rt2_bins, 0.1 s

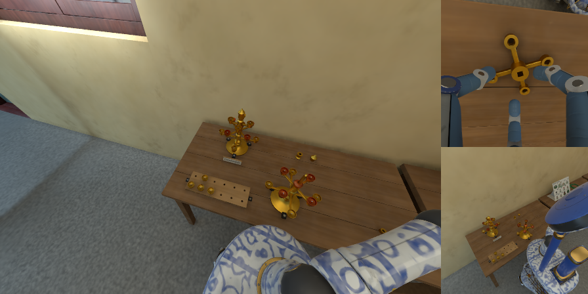R 436 -474 72, 3 12 -99, 28 95 12, 58, tips 0 -37 147, 32 18 147, -32 18 146. Base. Camera 8 185 829, 57 28 -78, 44 -90 0

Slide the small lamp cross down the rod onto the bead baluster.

0 128 128 126 128 128 128 151 128 128 128 128 128 128 128 128 128 128 128 128
